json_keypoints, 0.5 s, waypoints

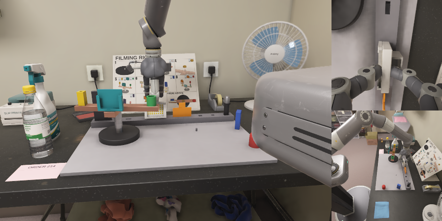R 753 50 100, 5 -2 -100, 94 -34 6, 9, tips 0 -19 174, 30 106 172, 0 14 175, -30 105 172. Camera -33 357 330, 87 -39 -30, -42 -91 -2
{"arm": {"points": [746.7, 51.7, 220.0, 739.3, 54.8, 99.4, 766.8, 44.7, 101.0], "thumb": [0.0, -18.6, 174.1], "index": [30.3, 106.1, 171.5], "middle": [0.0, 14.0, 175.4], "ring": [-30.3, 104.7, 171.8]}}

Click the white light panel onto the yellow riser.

{"arm": {"points": [745.6, 110.8, 278.0, 741.9, 112.3, 157.6, 760.5, 104.8, 158.6], "thumb": [0.0, -5.5, 168.9], "index": [30.3, 103.0, 172.6], "middle": [0.0, -5.2, 167.1], "ring": [-30.3, 96.9, 175.7]}}
